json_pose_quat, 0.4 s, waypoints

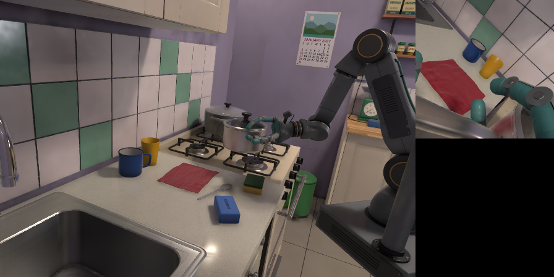R 390 378 185, 24 96 -13, 97 -22 12, 62, tips 0 -81 147, 14 8 147, -20 2 147. Camera -483 875 456, 89 -34 -30, -33 -94 10
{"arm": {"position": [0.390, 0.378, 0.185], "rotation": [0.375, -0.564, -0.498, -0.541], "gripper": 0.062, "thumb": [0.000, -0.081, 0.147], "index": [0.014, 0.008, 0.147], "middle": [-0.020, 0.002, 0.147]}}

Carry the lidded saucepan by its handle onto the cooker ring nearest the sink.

{"arm": {"position": [0.428, 0.293, 0.169], "rotation": [0.376, -0.546, -0.522, -0.537], "gripper": 0.048, "thumb": [0.000, -0.082, 0.147], "middle": [0.000, 0.003, 0.141]}}
